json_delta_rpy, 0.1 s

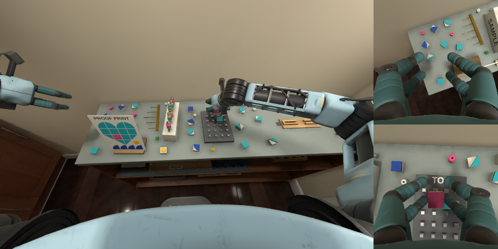R 533 -163 104, 51 2 -86, 4 -100 0, 25, tips 19 -21 131, 19 20 131, -19 22 131, -19 -21 131. L 448 404 265, 50 -18 -85, -35 -94 0, 36, tips 19 26 131, 19 -26 131, -19 -26 131, -19 26 131. Base. Head -3 56. Camera 124 -3 572, 55 -3 -83, -5 -100 0

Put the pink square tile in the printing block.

{"right": {"position": {"x": -7.6, "y": -4.5, "z": -5.1}, "rotation": {"roll": 0.0, "pitch": 0.0, "yaw": -0.4}, "grip": 0.23}, "left": {"grip": 0.33}}
